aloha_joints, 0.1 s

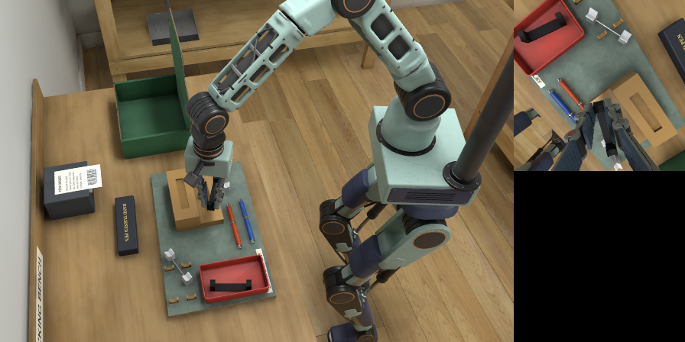R joints -8 34 19 97 -14 51 -52, 513 188 128, 1 0 -100, 99 -11 1, 17. Torso joints 388. Base. Camera 427 920 1118, -2 -64 -77, -100 -1 3
[-0.132, 0.599, 0.324, 1.689, -0.239, 0.882, -0.904, 0.13, 0.388, 0.000, 0.000, 0.000]

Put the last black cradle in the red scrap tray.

[-0.290, 0.603, 0.230, 1.659, -0.176, 0.893, -0.469, 0.07, 0.388, 0.000, 0.000, 0.000]
